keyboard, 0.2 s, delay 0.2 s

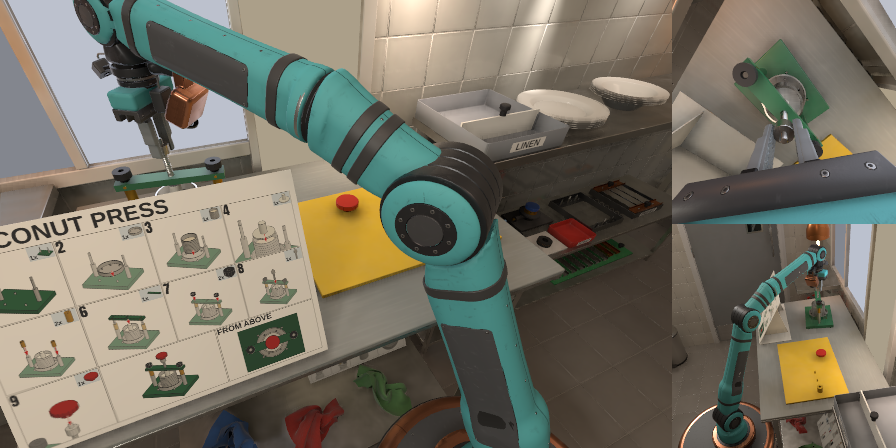R -327 316 600, 0 100 0, 20 0 98, 25. Base. Camera 533, 1 64 77, 100 -1 0

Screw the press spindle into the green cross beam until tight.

> a1 s1 q22 z15
